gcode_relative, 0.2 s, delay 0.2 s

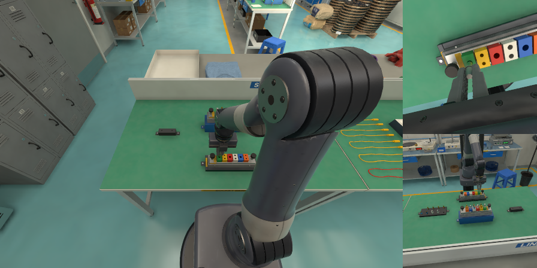R 383 68 115, 0 0 -100, 0 -100 0, 10. Base. Head 0 52. Camera 16 154 713, 62 0 -78, 0 -100 0

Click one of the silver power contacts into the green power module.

G91 G1 X0.1 Y0.8 Z-4.1 A0.0 B0.0 C0.0 S0.2
